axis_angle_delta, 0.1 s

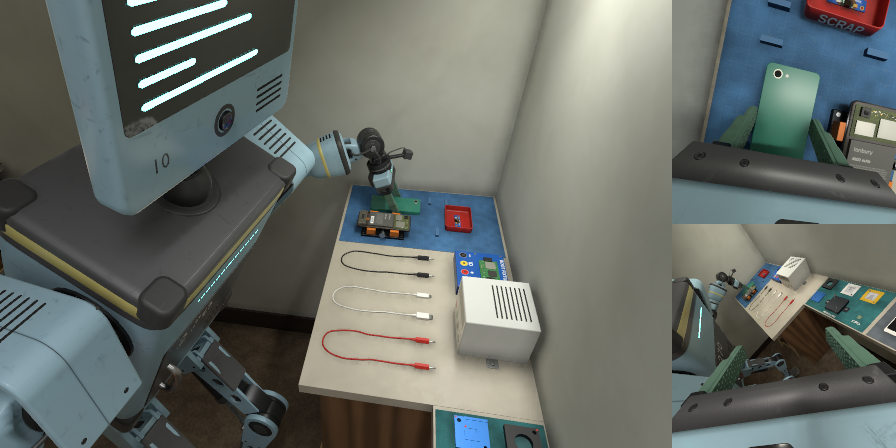R 368 -300 1139, 14 85 -51, 89 -34 -31, 110. L 271 677 819, 40 9 -91, 19 -98 -1, 72. Base. Camera 485 -392 1567, -28 74 -61, 94 35 0

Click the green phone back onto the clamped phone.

left position: -0.1 0.0 1.3; gripper: 5.9
base: 0.0 0.0 0.0
